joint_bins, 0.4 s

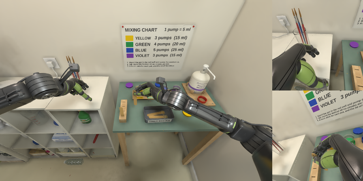R joints 53 40 -64 113 30 -41 109, 522 3 173, 13 86 -49, 99 -16 -1, 0, tips 15 41 124, 23 53 125, 6 53 125, -10 41 57, -22 41 52. L joints 79 69 -78 124 50 -68 101, 499 246 194, 23 -40 -89, -86 -51 0, 80, tips 15 1 124, 24 -94 125, 6 -94 125, -10 -40 66, -21 -39 60. Torso joints 453. Base. Head 0 43. Camera 106 1 578, 73 0 -68, 0 -100 0

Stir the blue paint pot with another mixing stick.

132 154 138 116 135 133 136 0 128 128 128 128 128 128 128 128 128 128 129 127 128 128 128 128 128 128 128 128 128 128 212 128 128 128 128 128 128 128 128 128 128 128 128 128 128 128 128 128 128 128 128 128
